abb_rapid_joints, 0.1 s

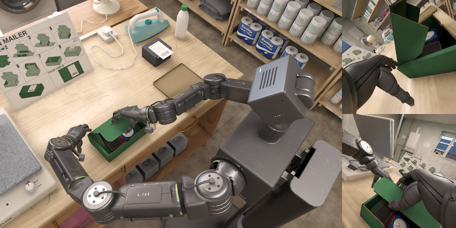R joints 57 9 -75 106 9 -71 85, 494 161 1033, 24 46 -85, 93 15 34, 44, tips 13 10 105, 18 67 105, 4 67 105, -8 67 101, -23 70 91. L joints 70 46 -88 57 137 -51 -80, 610 264 913, 9 -19 -98, -42 88 -21, 81, tips 13 11 103, 18 -89 104, 3 -89 105, -10 -90 102, -24 -87 86. Torso joints 777. Base. Camera 50 502 1945, 31 -47 -83, -76 -65 9
T_ROB_R: MoveAbsJ [57.0,8.7,-74.7,105.7,8.9,-70.8,84.6], vmax, fine, tool0;
T_ROB_R: g_MoveTo 44.3;
T_ROB_R: Set_thumb [12.6,10.3,104.6];
T_ROB_R: Set_index [17.6,67.5,105.5];
T_ROB_R: Set_middle [3.7,67.0,105.0];
T_ROB_R: Set_ring [-8.4,67.1,100.9];
T_ROB_R: Set_little [-23.4,69.8,91.4];
T_ROB_L: MoveAbsJ [69.9,46.1,-88.0,56.5,136.6,-51.0,-80.2], vmax, fine, tool0;
T_ROB_L: g_MoveTo 80.6;
T_ROB_L: Set_thumb [12.8,10.8,103.1];
T_ROB_L: Set_index [17.6,-88.8,103.9];
T_ROB_L: Set_middle [3.2,-89.4,105.0];
T_ROB_L: Set_ring [-10.3,-89.8,102.4];
T_ROB_L: Set_little [-23.9,-87.4,86.0];
Set_torso [777.4];
Set_base [0.0,0.0,0.0];

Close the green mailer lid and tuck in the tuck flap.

T_ROB_R: MoveAbsJ [53.4,9.0,-76.8,105.8,4.5,-69.5,86.5], vmax, fine, tool0;
T_ROB_R: g_MoveTo 43.8;
T_ROB_R: Set_thumb [12.6,11.3,104.6];
T_ROB_R: Set_index [17.6,67.6,105.5];
T_ROB_R: Set_middle [3.3,67.2,105.3];
T_ROB_R: Set_ring [-10.5,66.9,102.1];
T_ROB_R: Set_little [-23.4,70.1,91.2];
T_ROB_L: MoveAbsJ [69.2,46.8,-89.2,63.6,134.3,-45.3,-76.0], vmax, fine, tool0;
T_ROB_L: Set_thumb [12.9,10.2,103.1];
T_ROB_L: Set_index [17.1,-89.0,103.8];
T_ROB_L: Set_middle [3.1,-89.6,105.0];
T_ROB_L: Set_ring [-10.2,-90.0,102.3];
T_ROB_L: Set_little [-23.9,-87.6,86.0];
Set_base [0.2,0.1,0.0];
